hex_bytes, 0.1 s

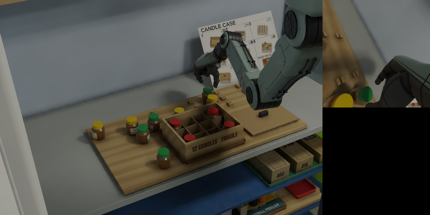R 158 914 1623, 14 98 16, -79 1 61, 32, tips 19 21 149, 19 92 150, 8 52 90, -13 48 80. Base. Camera 1860, -2 54 84, 100 5 0

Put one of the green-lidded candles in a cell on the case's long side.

800800800800800800B84800800800800800800800800800800800800800800800
